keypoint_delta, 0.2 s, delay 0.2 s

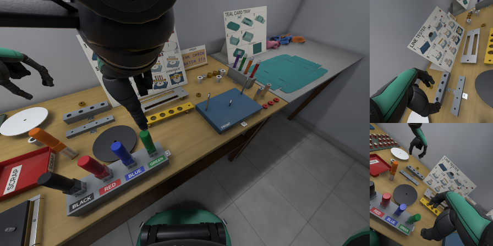R -97 175 170, 0 100 -1, -55 1 84, 63, tips 15 8 125, 24 85 125, 6 86 125, -10 40 66, -21 39 59. L -432 221 306, 0 100 -1, -17 0 -99, 47, tips 15 -16 124, 24 -78 125, 6 -78 125, -10 -40 66, -21 -39 59. Base. Camera 427, 0 78 63, 100 -1 0

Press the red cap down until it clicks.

done
